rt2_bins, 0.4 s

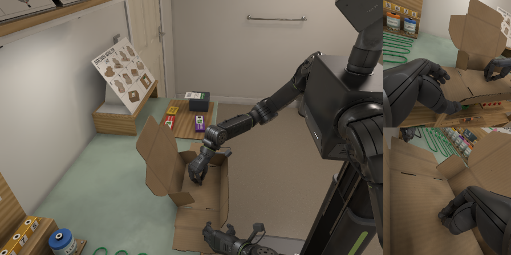R 469 -8 863, -3 14 -99, 68 72 8, 0, tips 11 36 100, 20 40 105, 2 39 102, -10 39 101, -23 44 92. L 385 203 900, 9 -86 -50, -100 -9 -3, 48, tips 13 -9 105, 18 -70 105, 3 -69 105, -10 -69 103, -23 -71 92. Base. Camera 405 683 1599, 11 -82 -56, -99 -13 -1

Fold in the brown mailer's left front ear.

0 128 128 128 128 128 128 255 128 128 128 128 128 128 128 128 128 128 128 128 128 128 128 81 121 129 146 133 120 103 128 128 128 128 128 128 128 128 128 128 128 128 128 128 128 128 128 128
